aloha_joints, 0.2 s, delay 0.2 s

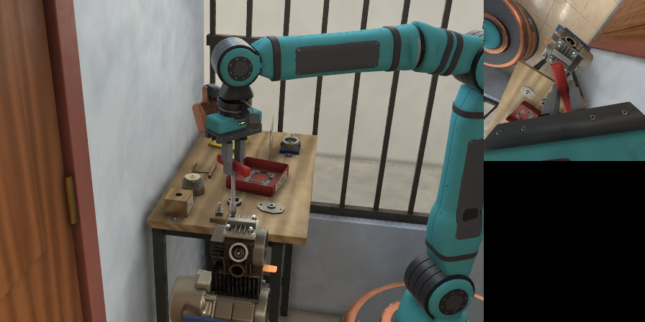R joints -13 -4 97 0 87 64, 603 123 225, 0 0 -100, 78 63 0, 18. Base. Camera 590 1138 712, 0 -91 -42, -100 -1 3
[-0.225, -0.070, 1.697, -0.003, 1.512, 1.118, 0.16, 0.000, 0.000, 0.000]

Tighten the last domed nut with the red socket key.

[-0.224, -0.069, 1.698, 0.003, 1.507, 0.102, 0.00, 0.000, 0.000, 0.000]
